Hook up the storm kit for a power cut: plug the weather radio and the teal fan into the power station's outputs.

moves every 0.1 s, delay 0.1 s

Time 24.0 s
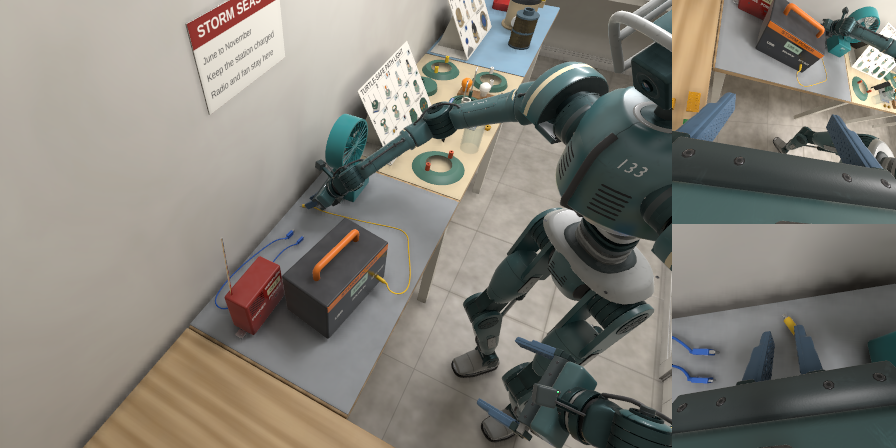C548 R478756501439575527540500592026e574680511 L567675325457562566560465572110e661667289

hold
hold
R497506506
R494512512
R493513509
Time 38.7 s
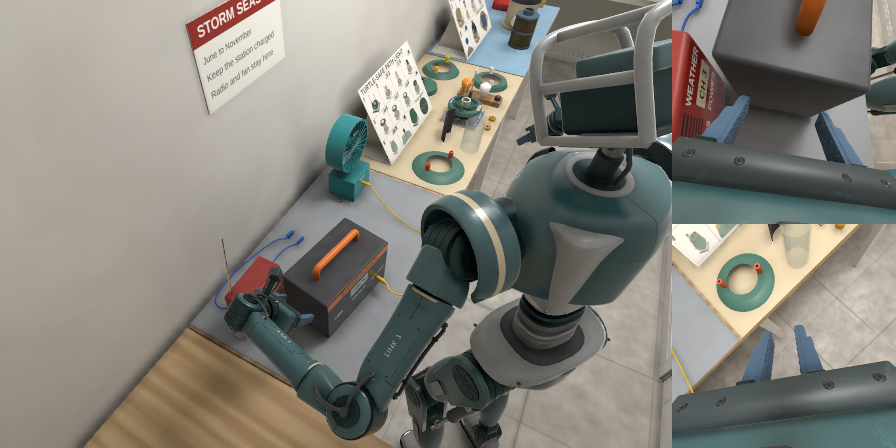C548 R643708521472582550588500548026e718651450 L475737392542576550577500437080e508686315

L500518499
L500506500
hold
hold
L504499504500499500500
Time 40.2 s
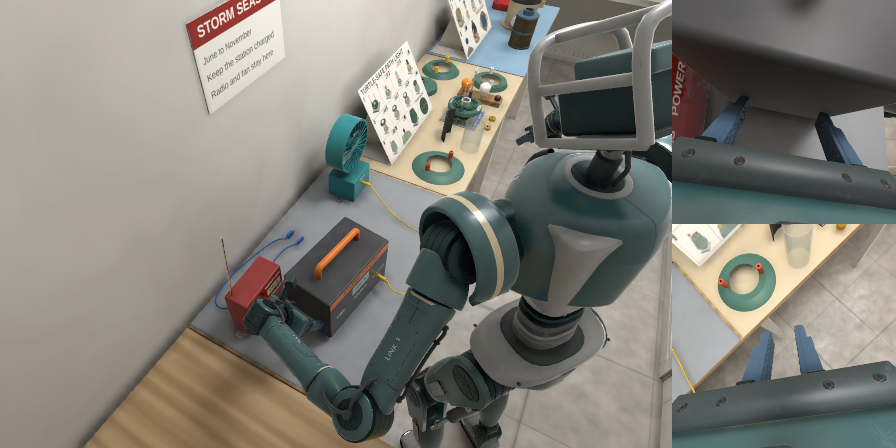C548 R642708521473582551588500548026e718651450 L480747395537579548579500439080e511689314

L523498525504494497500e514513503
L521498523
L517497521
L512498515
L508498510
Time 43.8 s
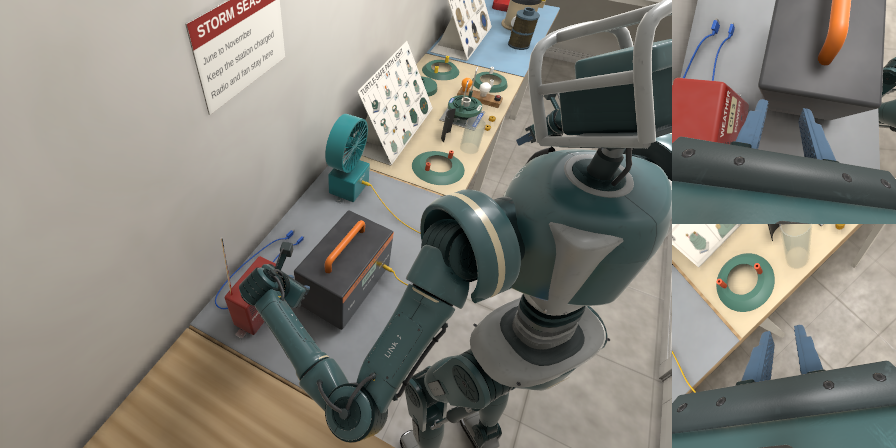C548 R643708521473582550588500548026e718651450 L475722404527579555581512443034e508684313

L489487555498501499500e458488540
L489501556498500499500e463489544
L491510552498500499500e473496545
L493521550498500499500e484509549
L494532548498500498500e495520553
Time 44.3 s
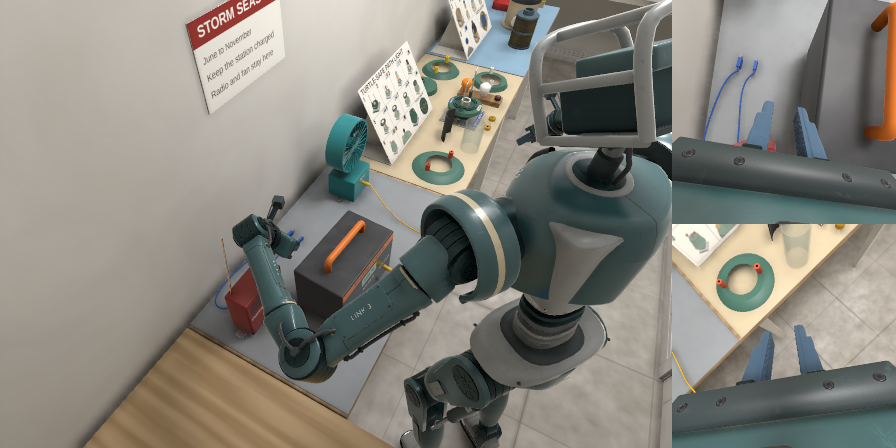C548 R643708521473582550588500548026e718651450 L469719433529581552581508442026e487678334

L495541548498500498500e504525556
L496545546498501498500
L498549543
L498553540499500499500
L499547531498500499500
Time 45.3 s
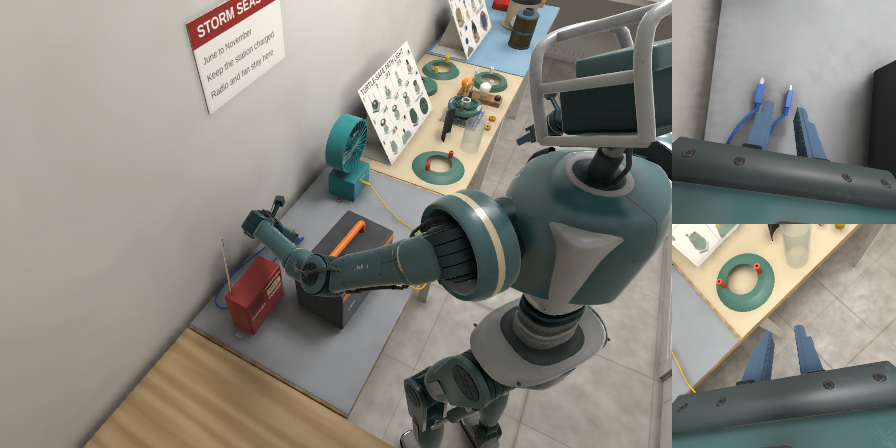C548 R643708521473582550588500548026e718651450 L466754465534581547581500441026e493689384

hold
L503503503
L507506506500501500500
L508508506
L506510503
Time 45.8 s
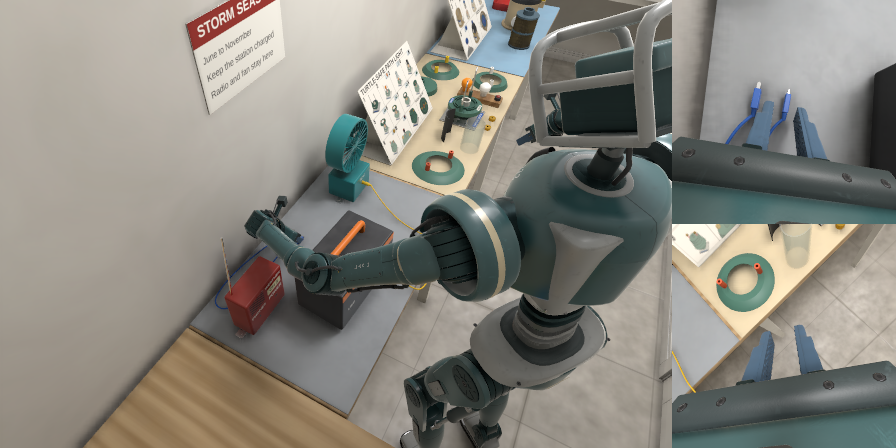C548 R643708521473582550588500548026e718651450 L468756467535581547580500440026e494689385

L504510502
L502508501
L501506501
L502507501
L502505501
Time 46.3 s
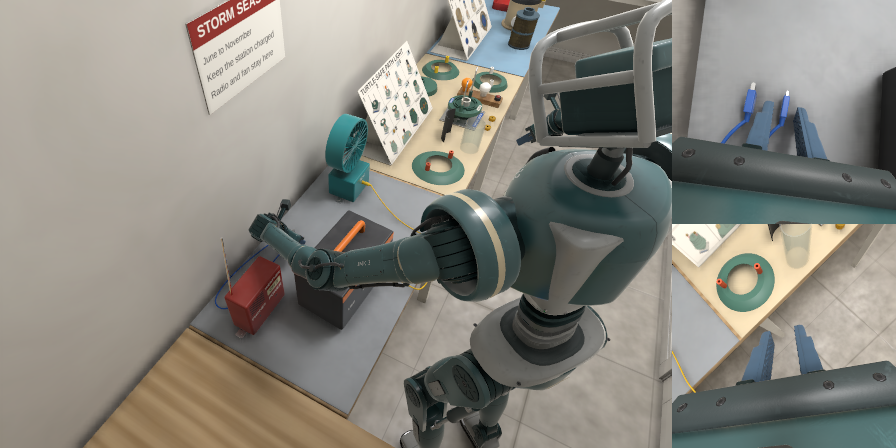C548 R643708521472582550588500548026e718651450 L470761468535581547580500440026e496690388

hold
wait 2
L501504500
L501506501
L500500500
hold
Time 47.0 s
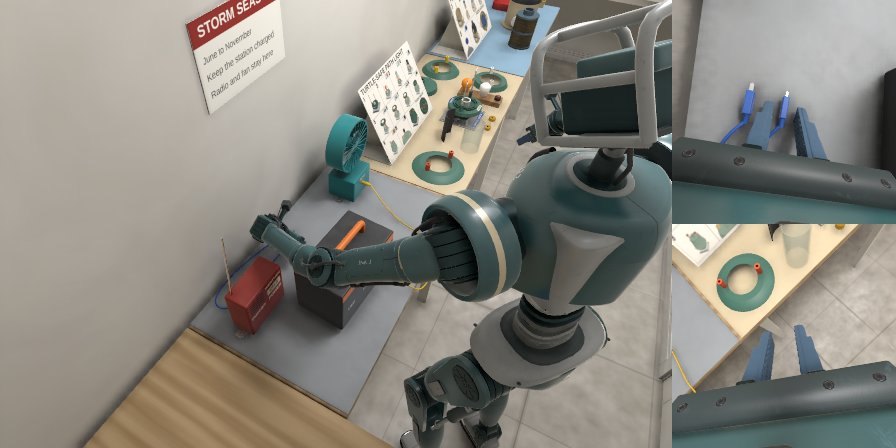C548 R643708521472582550588500548026e718651450 L470762468535581547580500440026e497690390

hold
hold
hold
hold
L500500500500500500474
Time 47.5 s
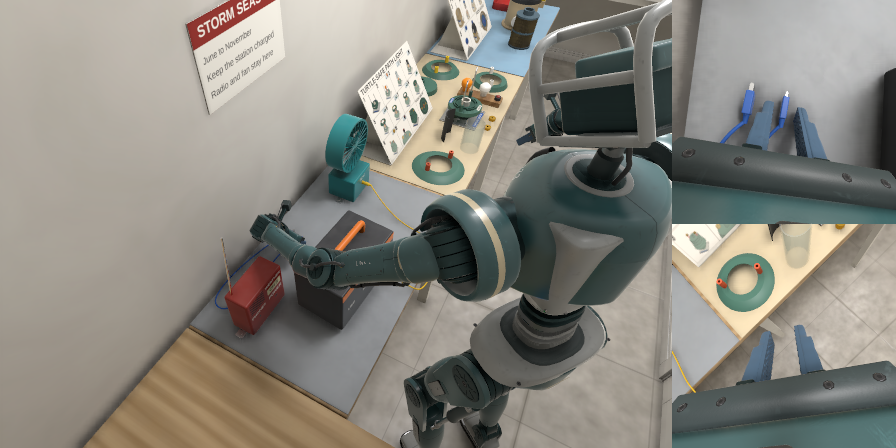C548 R643708521472582550588500548026e718651450 L470762468535581547580500440026e496690389

hold
hold
hold
hold
hold
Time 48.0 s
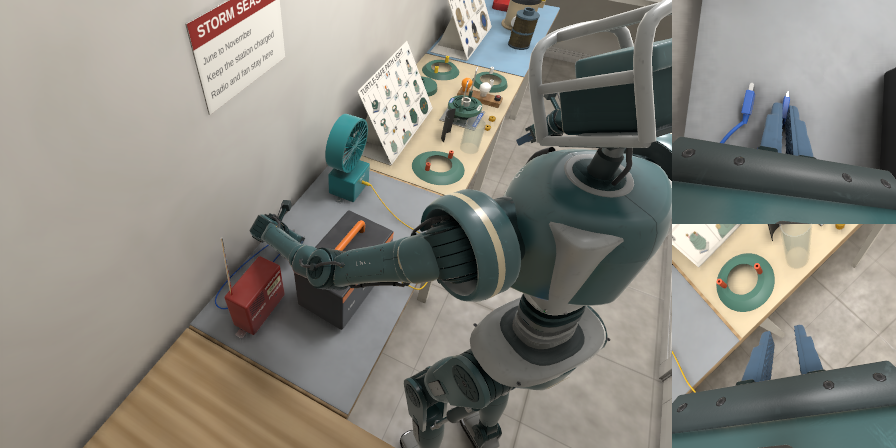C548 R643708521472582550588500548026e718651450 L470762468535581547580500440006e496690389

L500497499500499500500
L501486494501496498500
L503473487503493495500
L506459478504490491500
L508450473504487488500
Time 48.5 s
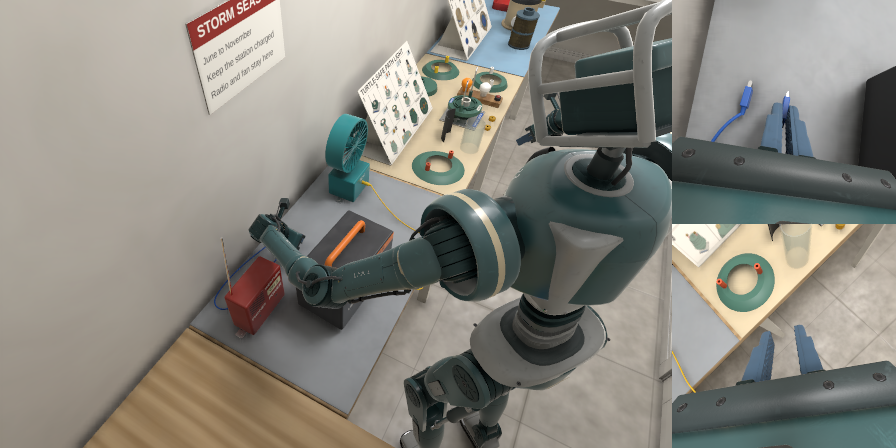C548 R643708521472582550588500548026e718651450 L471753464534579551585498447006e494692379

L508447470505485486500e495498441
L508448469506484484500e499496443
L507455466506483482500e504494445
L506462463506482479500e510494447
L503468462505481478500e517497450
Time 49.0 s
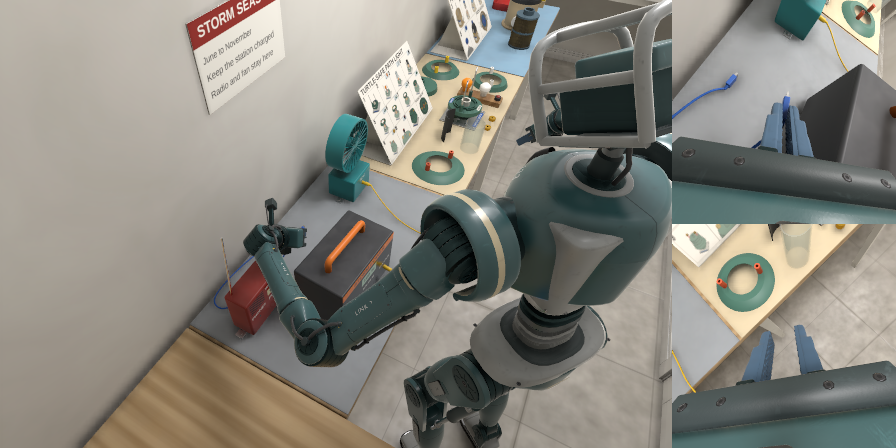C548 R643708521472582550588500548026e718651450 L475727447536563569593476473006e492691347

L502472464505481477500
L500477466505482477500
L498482467505483477500
L498486467505483476500
L498490469505484476500
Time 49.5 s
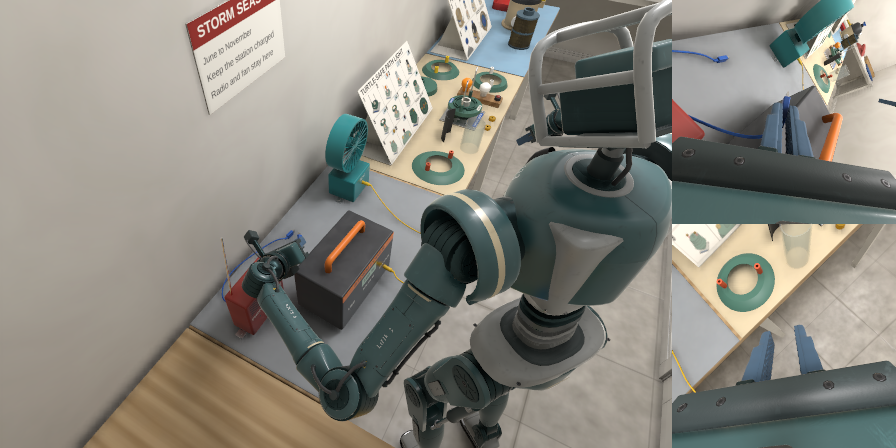C548 R643708521472582550588500548026e718651450 L476714427532541586579439500006e505691323

L498494471505484476500
L498498473505485476500
L495502475505485476500
L491505477505485476500
L489508479505485476500
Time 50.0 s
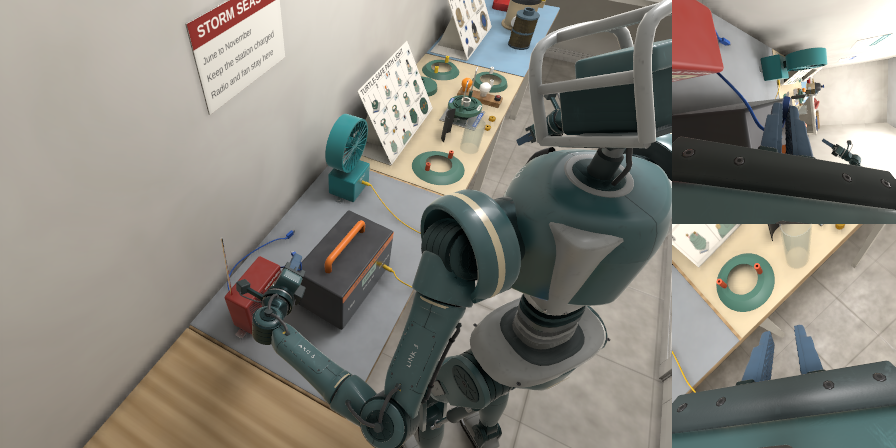C548 R643708521472582550588500548026e718651450 L474712412518520596542410511006e522694313

L489514482504485477500
L490531484504486480500
L493548487503488483500
L496557493503489486500
L500558498502491488500
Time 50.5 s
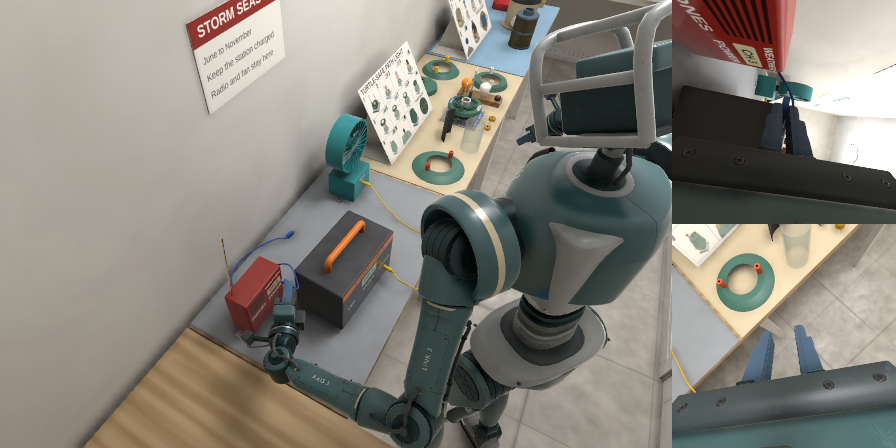C548 R643708521472582550588500548026e718651450 L469728403498509600502400509006e533700315

L503547502501494492500
L503531504500496496500
L503516503499498498500
hold
hold
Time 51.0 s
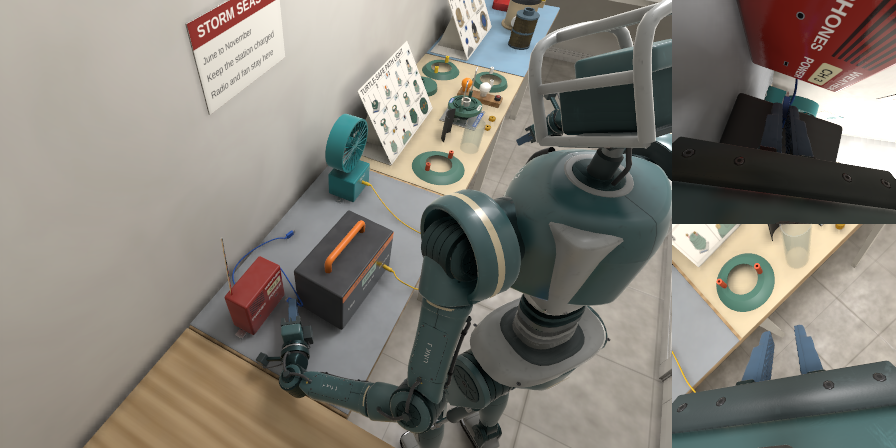C548 R643708521472582550588500548026e718651450 L470747404490508599490401507006e537707324

L499500500500500500500
hold
L500499500
Le503501502
hold
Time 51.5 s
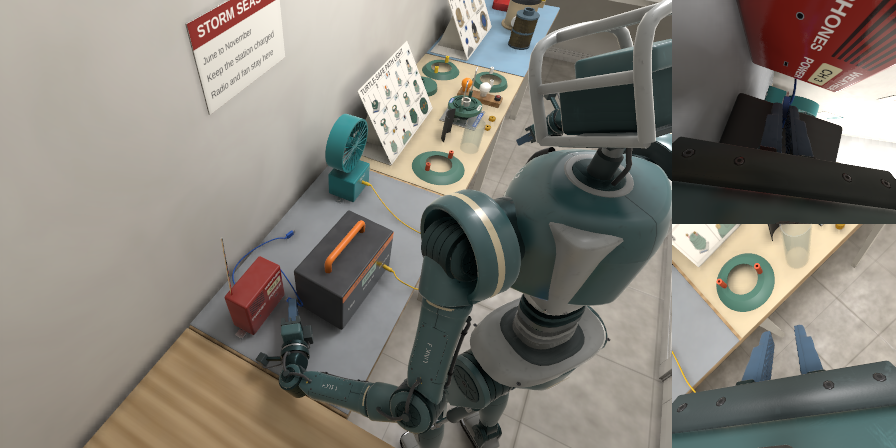C548 R643708521472582550588500548026e718651450 L470747404490508599490401507006e537707324

hold
L496505503
L492508507
L490507508
L490505506
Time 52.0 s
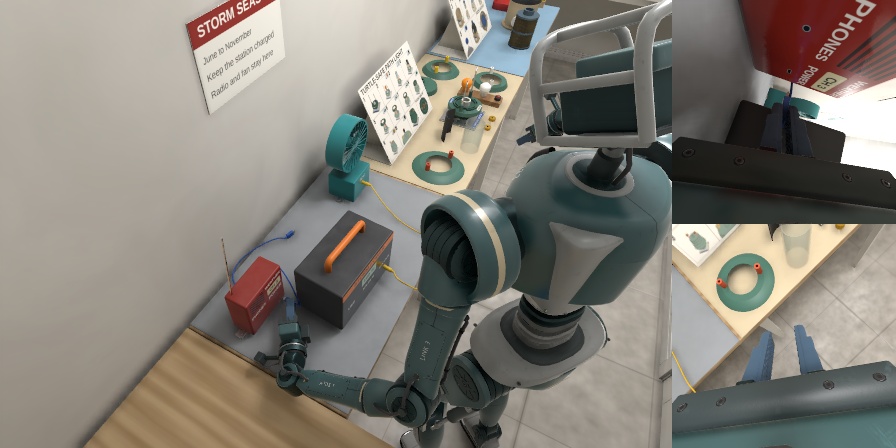C548 R643708521473582550588500548026e718651450 L468749406490508599490401507006e535708327

L491503505
L491501505
L492500505
L494501504
L497500503
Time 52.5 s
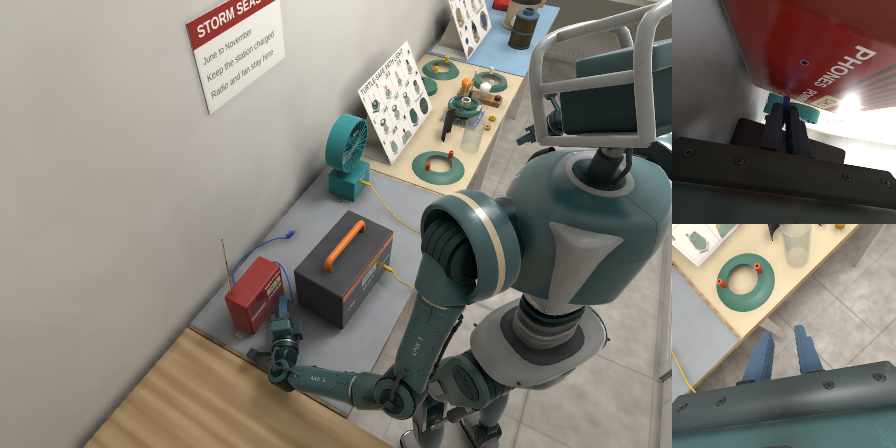C548 R643708521472582550588500548026e718651450 L463750409490508599490401507006e530708331

L498500503
L499500503
L499500504
L497500503500499500500
L495500503
L491500505500498501500
L488500506500496502500
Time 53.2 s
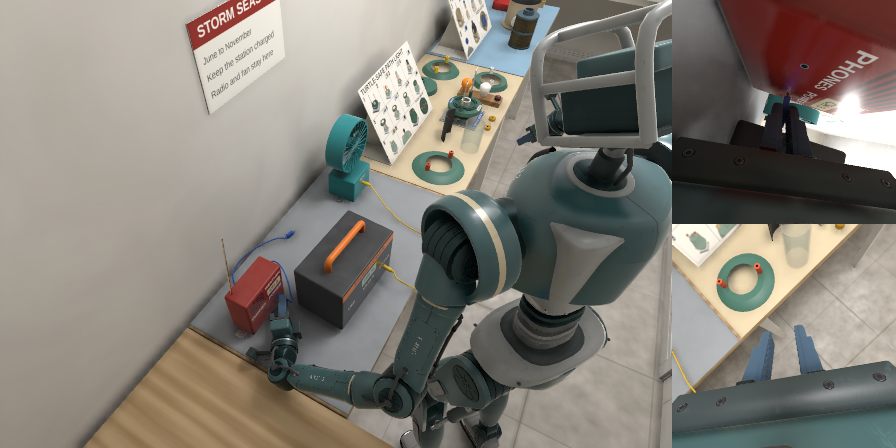C548 R643708521472582550588500548026e718651450 L463750409490508599490401507006e529709332

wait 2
L492500504
L493500504
L496499503500499499500
L499499502499500499500
L499499502499500499500
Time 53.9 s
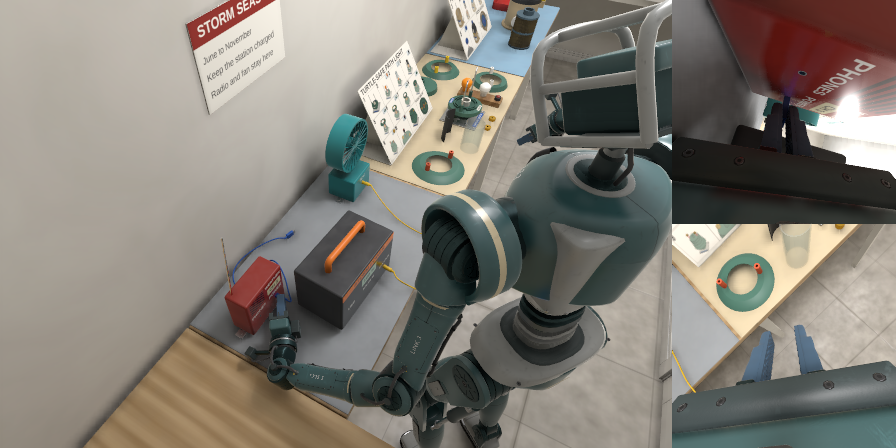C548 R643708521472582550588500548026e718651450 L462750410489507599491401507006e529709333

hold
hold
L500500500
hold
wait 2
L500500500500500500520
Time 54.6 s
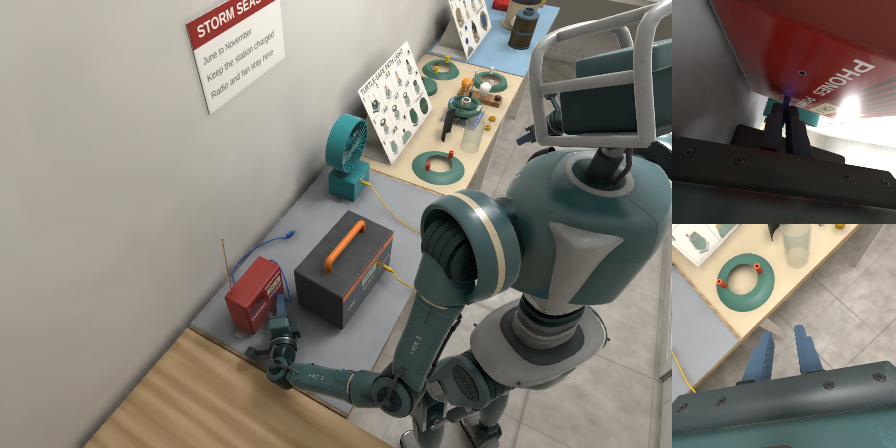C548 R643708521472582550588500548026e718651450 L462750410489508599490401507006e529709332

hold
hold
hold
L499500498
L498499492
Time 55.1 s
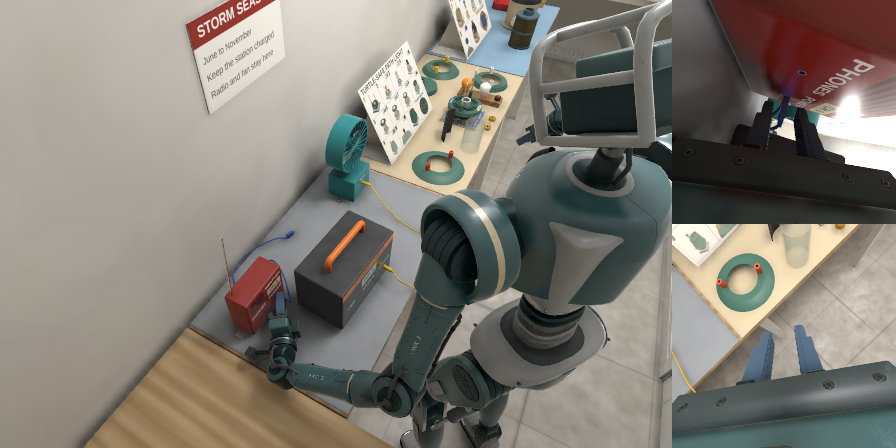C548 R643708521472582550588500548026e718651450 L462750410489508599490401507026e529709332

L496499485
L495498478
L497491478498502502500
L503476487495505506500
L509460500491508510500
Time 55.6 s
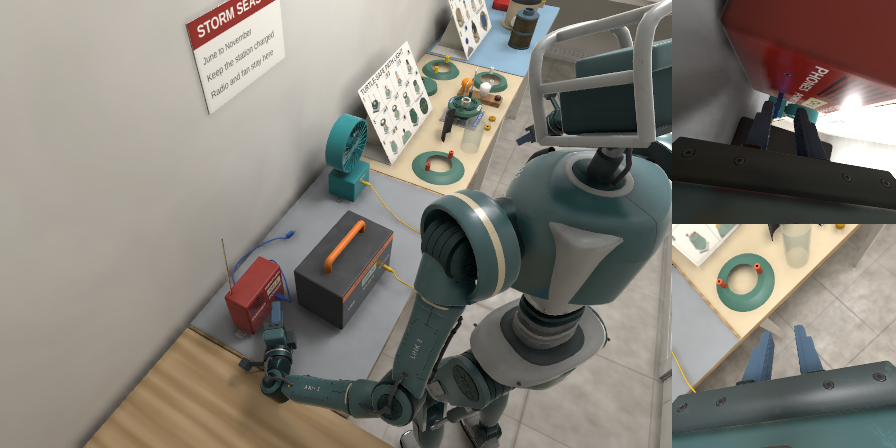C548 R643708521472582550588500548026e718651450 L460747401491511599493401510026e529706327

L512452510489510513500
L512448515489511515500
L510446518490511515500e482472476
L508447520490511516500
L507450523490512518500
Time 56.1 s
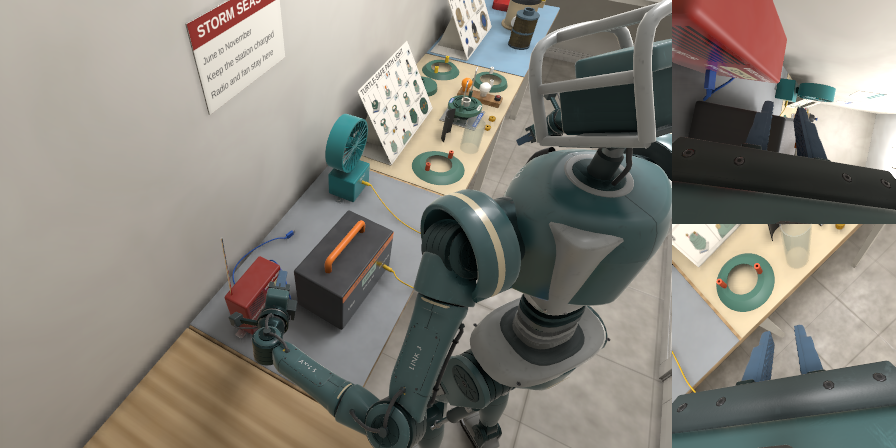C548 R643708521473582550588500548026e718651450 L466719407504530595522407528026e524692310

L506454525489514519500
L504461527490514519500
L502473529491515520500
L501495531491516521500
L501516532492516521500
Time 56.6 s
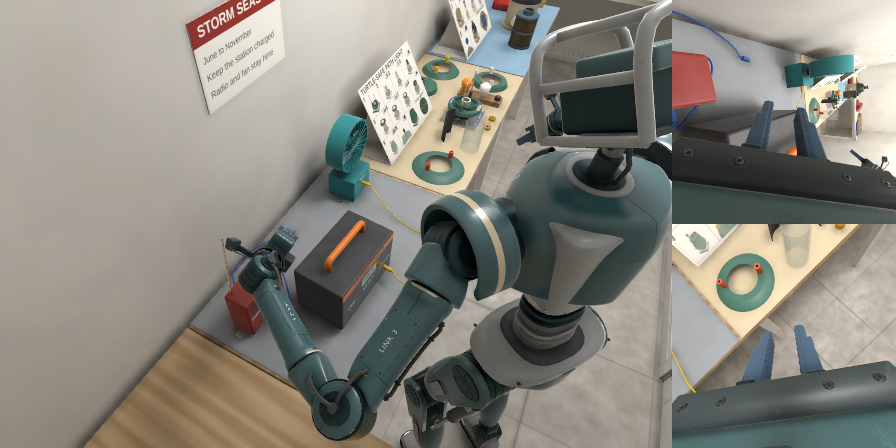C548 R643708521472582550588500548026e718651450 L468699422513551585562429533026e502674310

L501530533493517521500
L501535532494517519500
L501532527496514516500
L500528522497511514500
L501527522497511513500e494518528
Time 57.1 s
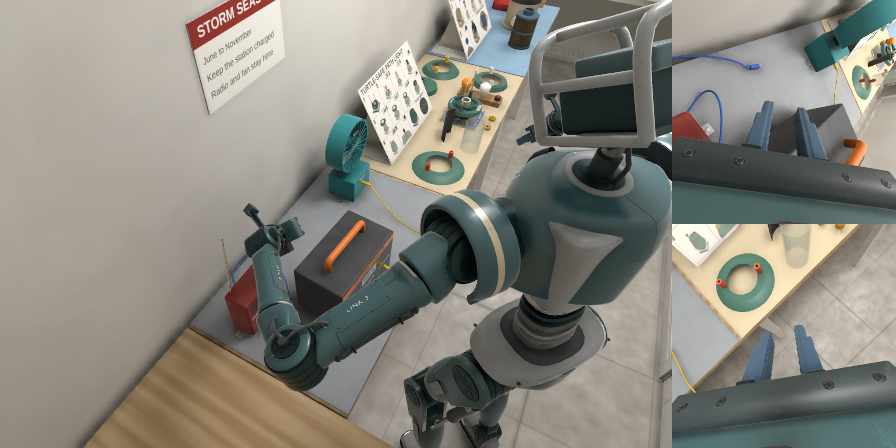C548 R643708521473582550588500548026e718651450 L469715439516566573590460517026e484664327

L503531529497514515500e503539534
L506537535497517517500e506544542
L501541537497518517500
L494544537498519517500
L488546535499519516500
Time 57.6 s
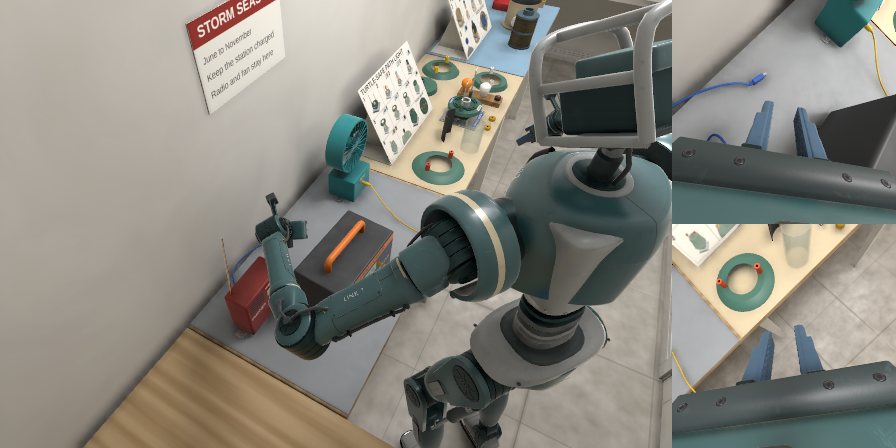C548 R643708521473582550588500548026e718651450 L469735456515575565599488490026e484680347

L485546532499517514500
L486537525500513511500
L488525516500509508500
L492513507500505504500
hold
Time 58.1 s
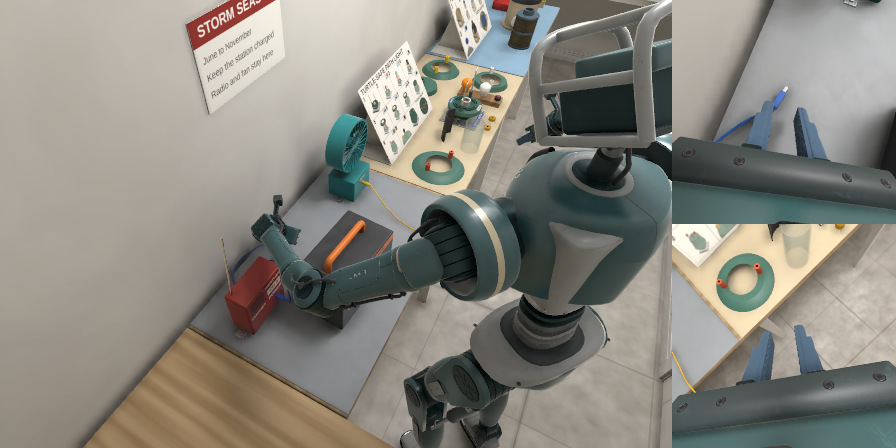C548 R643708521473582550588500548026e718651450 L462754469516579560593508465026e490690373

L500501500
hold
L500502501
L499506506499498496500
L499511511497496492500
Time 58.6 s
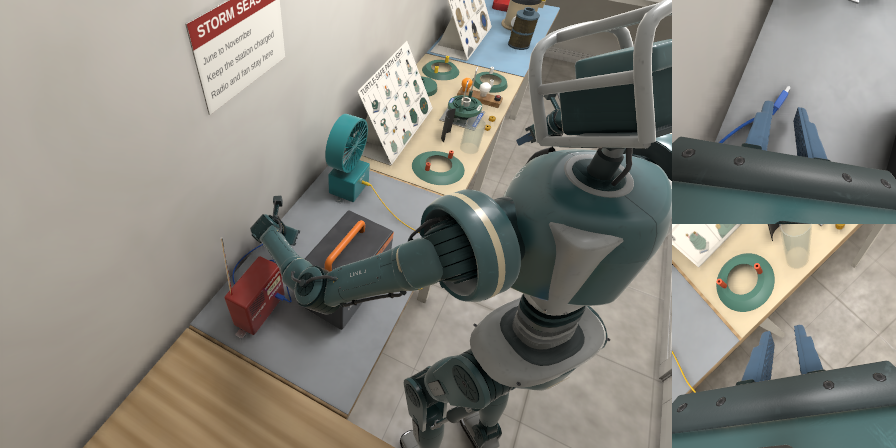C548 R643708521472582550588500548026e718651450 L462755470516579559593508465026e491690375

L500513511498497494500
L501512506
L501509502
L501506502
L501506502
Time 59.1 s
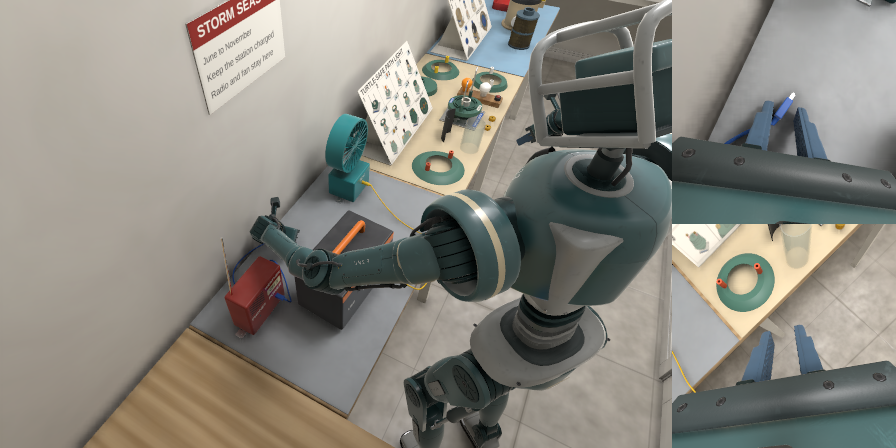C548 R643708521473582550588500548026e718651450 L462761473520579558595500468026e494689387

L501505502
hold
L500504501
hold
hold
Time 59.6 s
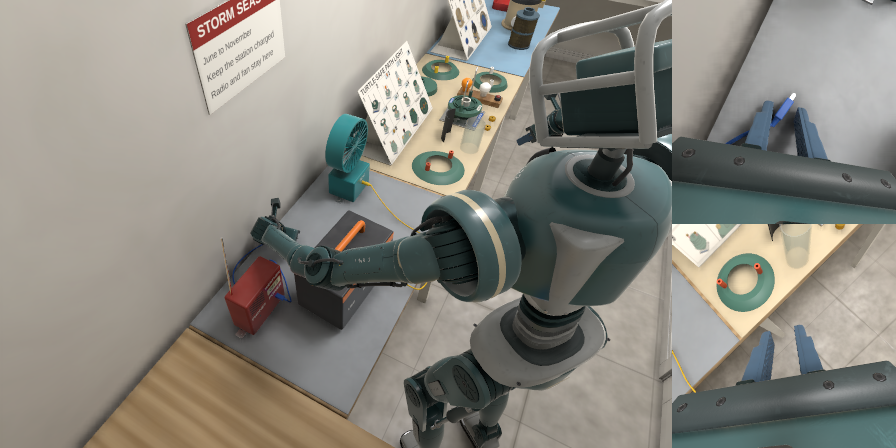C548 R643708521472582550588500548026e718651450 L462761474520579559595500468027e495689389

L500504500500500500473
hold
hold
L501504501
hold
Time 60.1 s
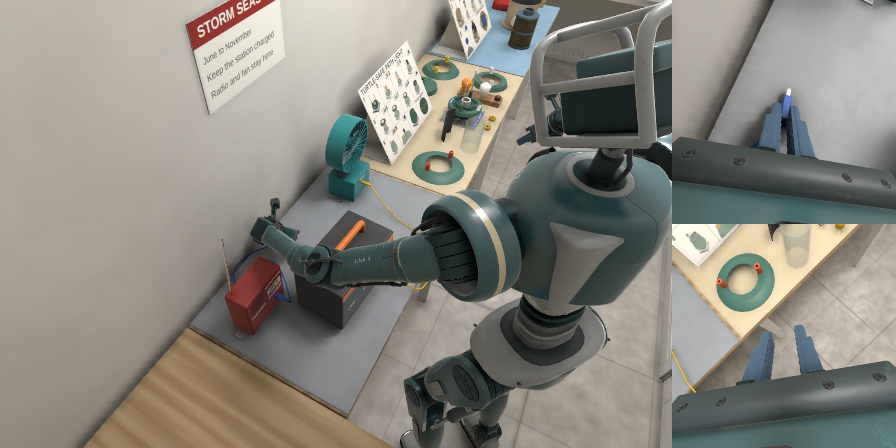C548 R643708521472582550588500548026e718651450 L462761474520578559595500468008e495689389

hold
R498501500 L501502500
R487503494496499501500 L500492496501496500500
R474505486491498502500 L499478491504491499500
R463504479489497504500 L497464484508487497500
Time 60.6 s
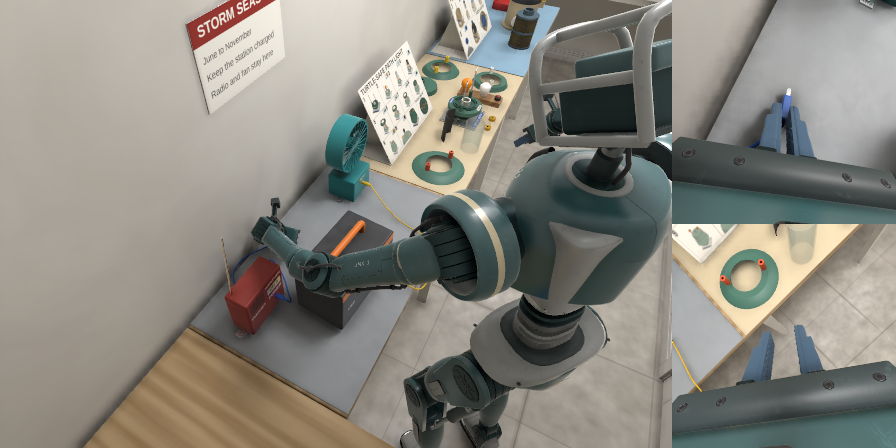C548 R639709519471584546587503549026e717652451 L462759473517578560596500472008e494690385

R456505475488496505500 L497456479510485495500
R450505472487495505500 L497451476511483494500e491492440
R446504469487494505500 L497447474512483493500e493486441
R444502468489494506500 L497450471513483492500e494481443
R443501466490493507500 L499456465515482490500e499478442
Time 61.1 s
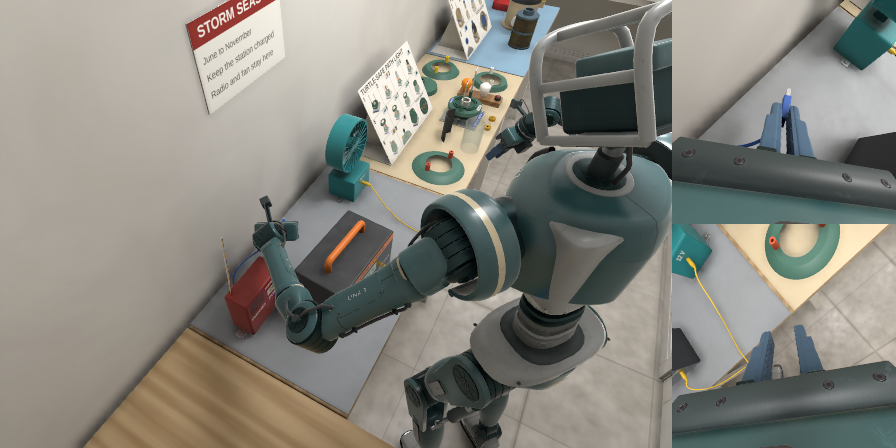C548 R613711504460589523582523553026e705663460 L460734460503563577600494502008e488687353

R445499467493492507500 L501465461516483487500e507481444
R448499467495492506500 L501474459517485486500e518491448
R449498467496492506500 L502481457517486485500e535509453
R448497467498492506500 L503486451517487483500e556527456
R448497465499491506500 L504488445517488482500
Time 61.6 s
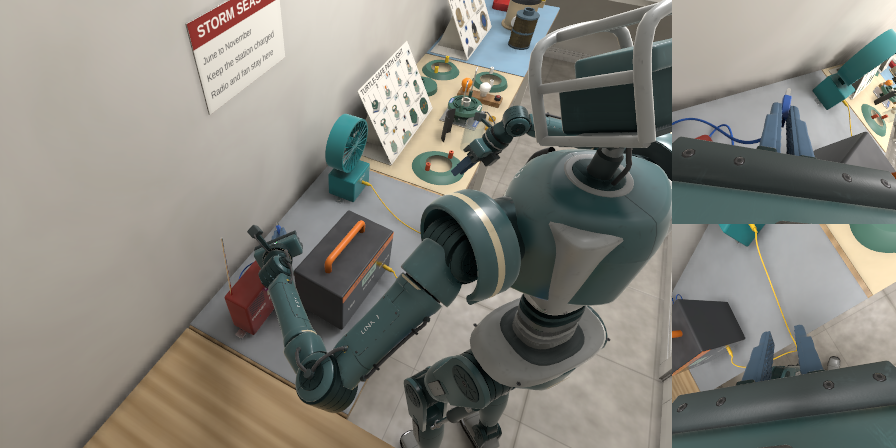C548 R580710484447584505568539562026e683676469 L462718436491537593589461524008e502684319

R447497463501490505500 L507491443517490481500
R449497462503490505500 L510496445516492481500
R449497461505489505500 L516502444514494481500
R452498461507488504500 L522509447512496481500
R453498459508487503500 L528517452510498482500
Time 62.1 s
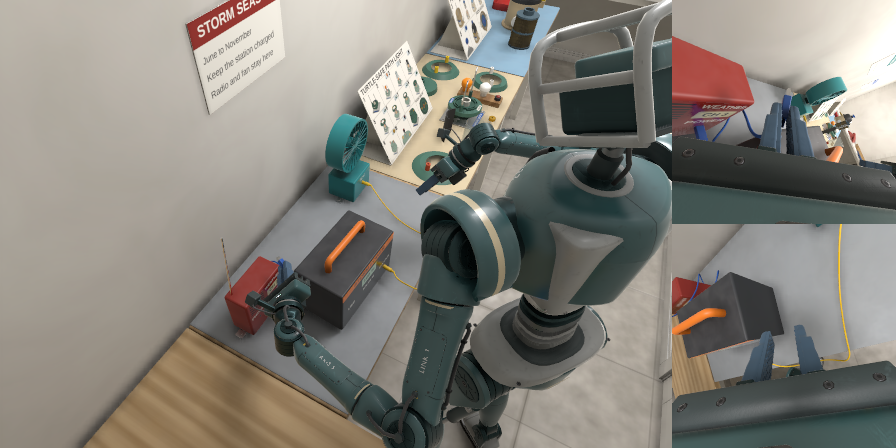C548 R555709465440580499552540575026e664682472 L469716408486517598567429521008e531693309

R454498458509487503500 L534523458509499482500
R454499457511486502500 L540527462508499482500
R456499456512485502500 L543527466507499482500
R458500455514484501500e448497486 L546526469505500482500
R460505455515484500500e449496482 L548526474504501481500
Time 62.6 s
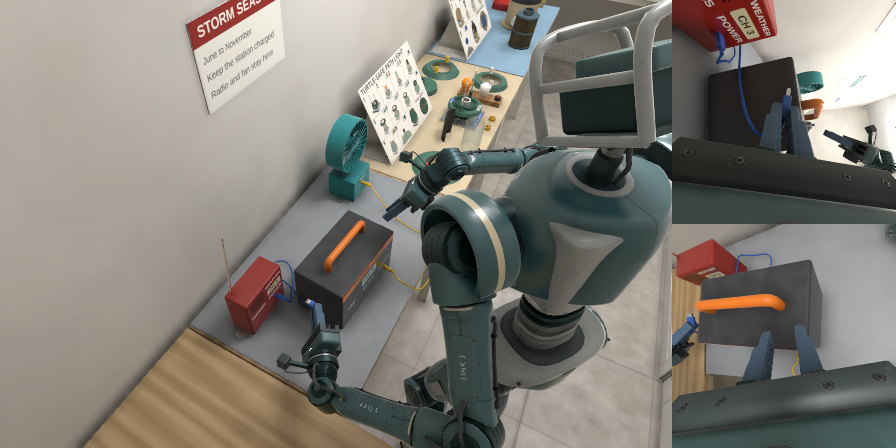C548 R530708441437577498528525593026e636683469 L489729387488507599538408511008e556693305

R464517458515485499500e455497479 L550524481503501482500
R469526464513487498500 L551523492502501481500
R479524475509491499500 L548521513501502480500
R488518484506494499500 L541521527500502480500
R496510494 L524518527500501485500
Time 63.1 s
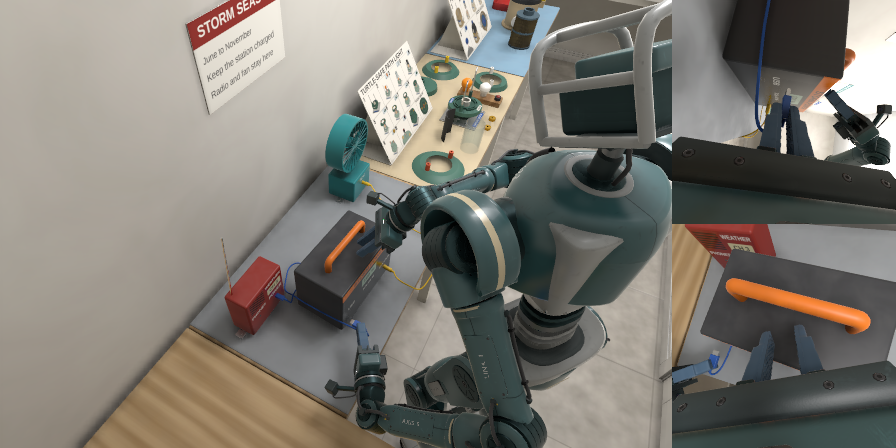C548 R513718421438579502505501600026e613681458 L516742385492506599503400507008e570688305

L511514519499501491500
L503508508499501496500
hold
R500500500 L500500500
hold
hold
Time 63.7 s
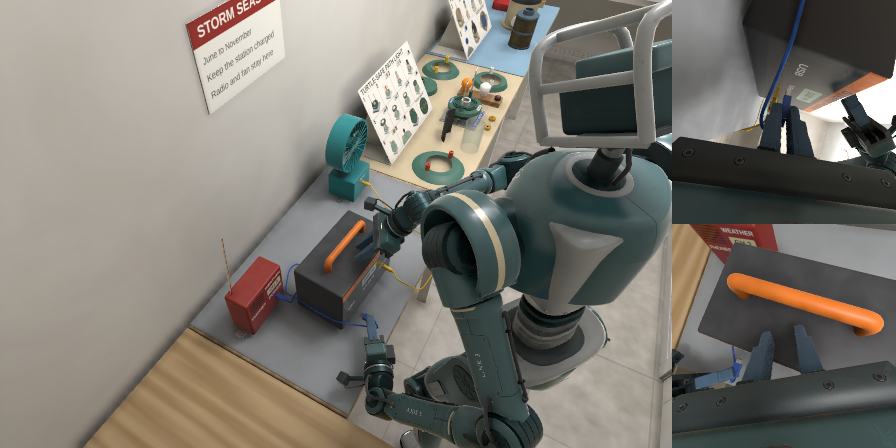C548 R513719421439579502504500600026e612682457 L520747391494508599491401507008e570691307

hold
R499500499
hold
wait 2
R500502500 L498505504
R500504500 L495509508
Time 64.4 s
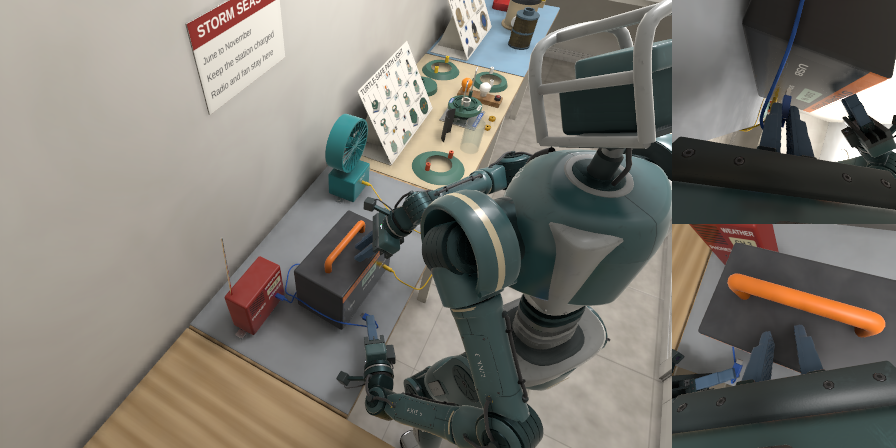C548 R513719420439579502504500600026e612682457 L520747391494508599491401507008e570691307

R500505501 L493508509
R500504501 L492504508
R501504500 L492502506
R501505500 L491501506
R500505500 L492501505
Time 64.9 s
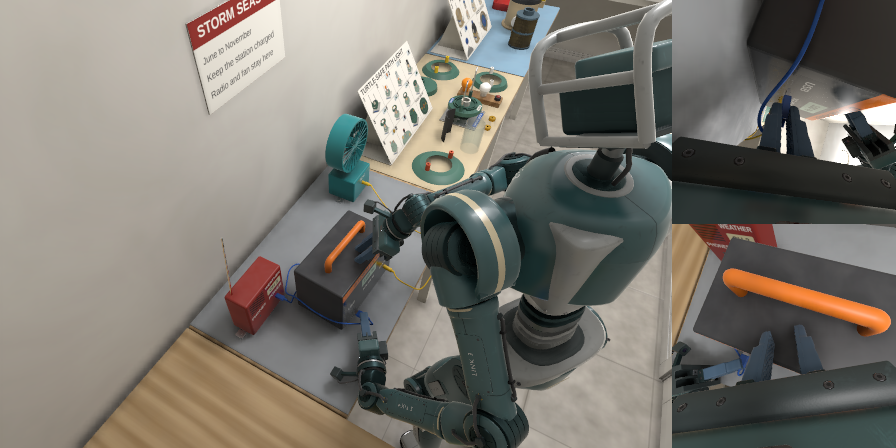C548 R513722420439579502504500600026e612682457 L516750396494508599491401507008e567695310

R500506500 L494500504
R500508500 L497500503
R500510500 L499500503
R500512500 L499500504
R500514501 L499500504
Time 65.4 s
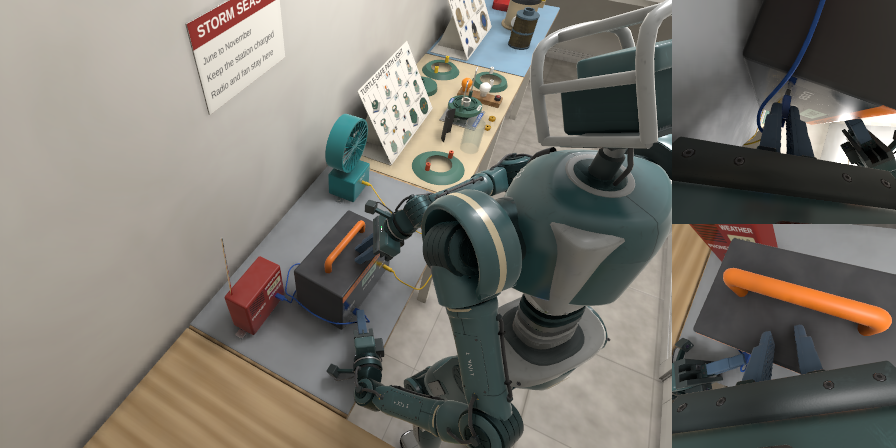C548 R513722420437578502504501600026e612683457 L514750397494508599491401508008e565696311

L497500503501500500500
L494500504
L492500505500499501500
L490501506500498502500
L488501507
